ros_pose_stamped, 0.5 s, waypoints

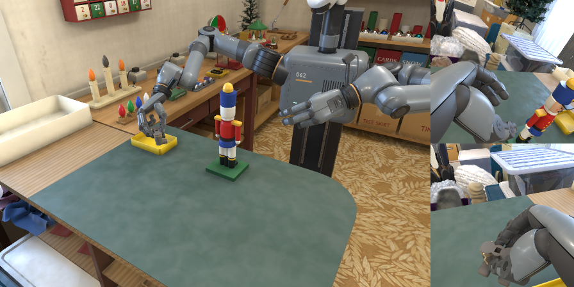R 542 -436 118, 39 48 -78, 77 -63 0, 13, tips 17 30 123, 25 61 125, 6 58 124, -13 42 56. L 493 -21 246, -20 -82 -53, -97 24 -1, 36, tips 17 -20 123, 26 -73 125, 6 -73 124, -13 -41 66. Camera 1259 128 604, -77 -38 -51, -43 90 -1
right_pose: {position: {x: 0.5420, y: -0.4363, z: 0.1183}, orientation: {x: -0.854, y: -0.405, z: -0.296, w: 0.143}}
right_gripper: {position: 0.0134}
right_thumb: {thumb_x: 0.0172, thumb_y: 0.0296, thumb_z: 0.1230}
right_index: {index_x: 0.0248, index_y: 0.0609, index_z: 0.1246}
right_middle: {middle_x: 0.0056, middle_y: 0.0581, middle_z: 0.1245}
right_ring: {ring_x: -0.0135, ring_y: 0.0421, ring_z: 0.0564}
left_pose: {position: {x: 0.4926, y: -0.0207, z: 0.2458}, orientation: {x: 0.538, y: -0.691, z: 0.300, w: 0.379}}
left_gripper: {position: 0.0362}
left_thumb: {thumb_x: 0.0166, thumb_y: -0.0205, thumb_z: 0.1235}
left_index: {index_x: 0.0259, index_y: -0.0731, index_z: 0.1247}
left_middle: {middle_x: 0.0056, middle_y: -0.0732, middle_z: 0.1245}
left_ring: {ring_x: -0.0131, ring_y: -0.0405, ring_z: 0.0665}

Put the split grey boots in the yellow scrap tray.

right_pose: {position: {x: 0.4736, y: -0.4960, z: 0.0913}, orientation: {x: -0.927, y: -0.186, z: -0.318, w: 0.072}}
right_gripper: {position: 0.0000}
right_thumb: {thumb_x: 0.0179, thumb_y: 0.0397, thumb_z: 0.1206}
right_index: {index_x: 0.0248, index_y: 0.0564, index_z: 0.1235}
right_middle: {middle_x: 0.0056, middle_y: 0.0532, middle_z: 0.1223}
right_ring: {ring_x: -0.0134, ring_y: 0.0421, ring_z: 0.0563}
left_pose: {position: {x: 0.4927, y: -0.0204, z: 0.2456}, orientation: {x: 0.538, y: -0.691, z: 0.300, w: 0.379}}
left_gripper: {position: 0.0360}
left_thumb: {thumb_x: 0.0166, thumb_y: -0.0200, thumb_z: 0.1235}
left_index: {index_x: 0.0259, index_y: -0.0726, index_z: 0.1247}
left_middle: {middle_x: 0.0056, middle_y: -0.0728, middle_z: 0.1245}
left_ring: {ring_x: -0.0134, ring_y: -0.0406, ring_z: 0.0659}
